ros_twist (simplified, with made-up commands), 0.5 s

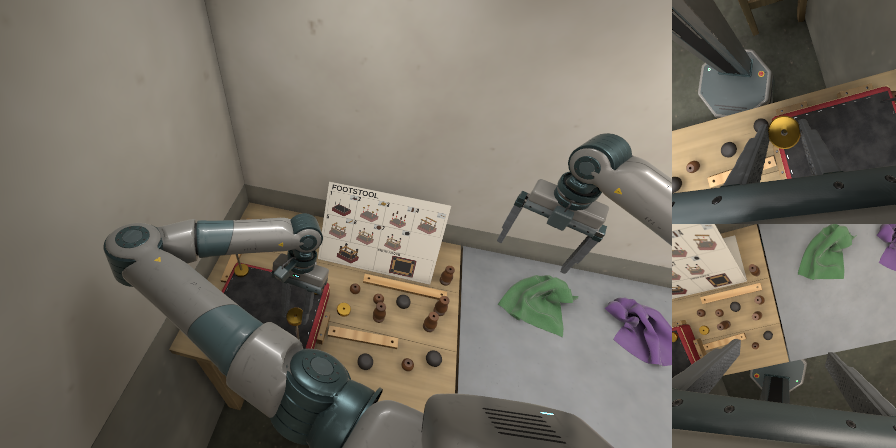R 603 31 516, 0 0 -100, 0 -100 0, 128. L 268 448 268, -32 -8 -95, -24 97 0, 45. Base. Camera -55 121 1176, 54 35 -76, 57 -82 3

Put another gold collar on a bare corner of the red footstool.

right_twist: {linear: {x: 0.000, y: 0.000, z: 0.000}, angular: {x: 0.00, y: 0.00, z: 0.00}}
right_gripper: {position: 0.128}
left_twist: {linear: {x: -0.001, y: 0.000, z: -0.010}, angular: {x: 0.00, y: 0.00, z: 0.00}}
left_gripper: {position: 0.035}
cmd_vel: {linear: {x: 0.000, y: 0.000}, angular: {z: 0.000}}
